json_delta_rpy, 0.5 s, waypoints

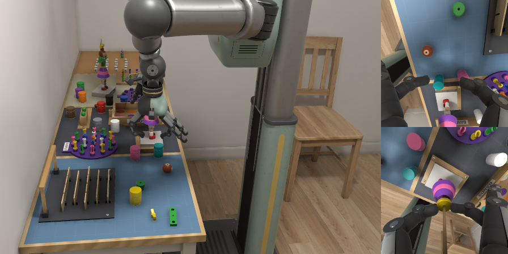R 329 -9 142, -3 -4 -100, 55 -84 1, 18, tips 0 -19 129, 23 84 143, 0 17 130, -23 89 140. L 337 165 113, -1 0 -100, 98 -18 -1, 48, tips 0 34 129, 23 -101 130, 0 -32 130, -23 -102 129. Base. Camera 421 1310 723, -16 -88 -44, -99 15 5

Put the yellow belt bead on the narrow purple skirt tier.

{"right": {"position": {"x": 0.0, "y": 0.2, "z": 0.3}, "grip": 0.16, "thumb": {"thumb_x": 0.0, "thumb_y": -1.7, "thumb_z": -0.1}, "index": {"index_x": 0.0, "index_y": 1.0, "index_z": 0.0}, "middle": {"middle_x": 0.0, "middle_y": 1.0, "middle_z": 0.0}, "ring": {"ring_x": 0.0, "ring_y": 0.0, "ring_z": 0.4}}, "left": {"position": {"x": 24.0, "y": 69.1, "z": -34.0}, "rotation": {"roll": 0.0, "pitch": 1.6, "yaw": 0.0}, "grip": 0.30, "thumb": {"thumb_x": 0.0, "thumb_y": -5.0, "thumb_z": -0.4}, "index": {"index_x": 0.0, "index_y": -0.6, "index_z": -1.1}, "middle": {"middle_x": 0.0, "middle_y": 5.1, "middle_z": 0.6}, "ring": {"ring_x": 0.0, "ring_y": 0.1, "ring_z": 0.1}}, "base": {"forward": 0.1, "left": 0.1, "turn_left": 0.0}}
